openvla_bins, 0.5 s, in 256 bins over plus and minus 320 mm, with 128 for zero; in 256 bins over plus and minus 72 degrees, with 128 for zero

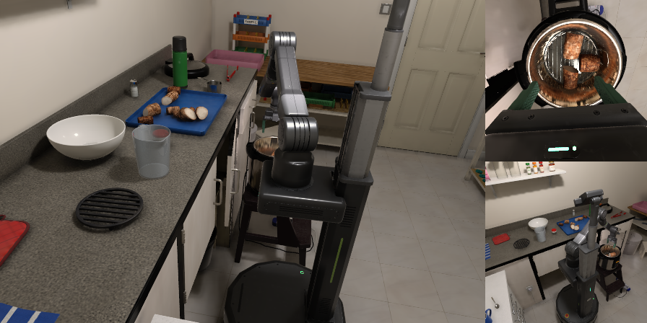R 166 -160 1915, -6 86 50, 99 12 -8, 100. Base. Camera 1640, 6 -86 -50

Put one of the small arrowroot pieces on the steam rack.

144 116 115 128 128 128 232 128 128 128
